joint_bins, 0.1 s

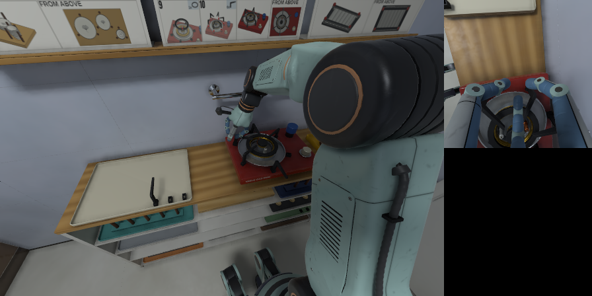R joints 14 11 93 21 58 22, 508 -55 157, 21 22 -95, 70 -72 -1, 30, tips 0 -23 147, 20 12 146, -19 11 147. Torso joints 151. Base. Head -23 45. Camera 58 179 584, 65 -27 -71, -39 -92 0

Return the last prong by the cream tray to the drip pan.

117 128 127 120 133 153 54 128 128 128 128 128 128 128 128 128 128 128 128 128 128 128
